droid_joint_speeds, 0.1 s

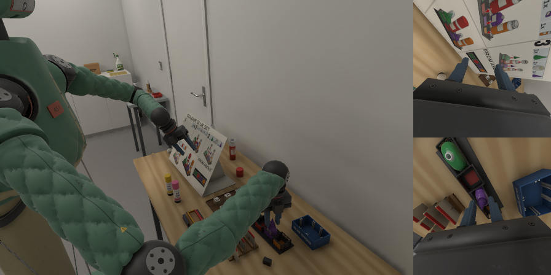R joints 55 41 -69 88 -116 85 -46, 824 -260 69, 0 0 -100, 100 -1 0, 28. L joints 47 55 -73 137 -150 83 143, 582 168 181, 50 -7 -86, 77 -41 48, 60. Torso joints 810. Base. Camera 500 -892 756, 15 89 -44, 98 -20 -7

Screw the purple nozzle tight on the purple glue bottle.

[0.02, 0.00, -0.03, 0.01, 0.03, 0.00, -0.26, 1.00, 0.00, 0.00, 0.00, 0.00, 0.00, 0.00, 0.00, 0.46, 0.000, 0.000, 0.000, 0.00]
